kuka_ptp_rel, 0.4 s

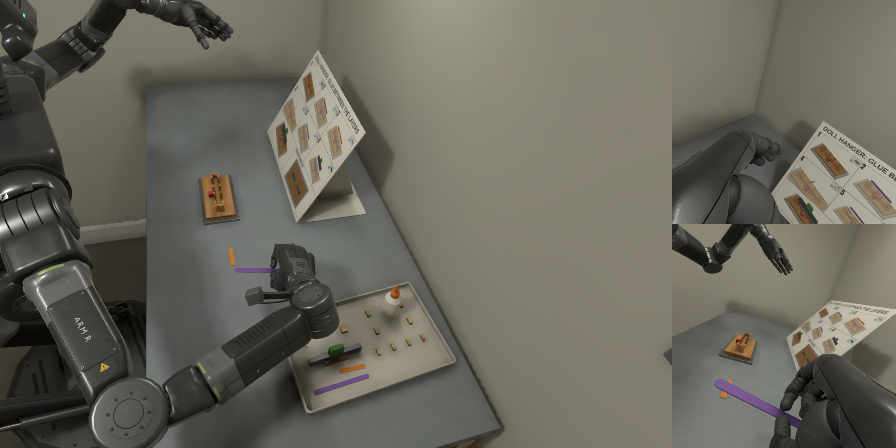R joints 18 70 -7 95 135 -73 -58, 415 -324 77, -10 54 -84, 47 76 44, 0, tips 17 35 106, 19 55 108, 7 45 63, -10 43 56, -22 42 51. L joints 80 55 -31 120 59 -89 106, 542 228 330, 47 -64 -61, -77 -63 7, 96, tips 15 12 123, 21 -106 124, 4 -106 125, -13 -107 122, -28 -104 102. Torso joints 179. Base. Camera 151 -847 818, 44 55 -71, 84 -54 9

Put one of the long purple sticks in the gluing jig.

R: PTP_REL {A1 16.79, A2 -14.36, A3 -11.12, A4 -0.08, A5 -7.24, A6 -5.46, A7 2.38}
L: PTP_REL {A1 0.00, A2 0.03, A3 0.02, A4 0.05, A5 0.02, A6 -0.02, A7 0.03}
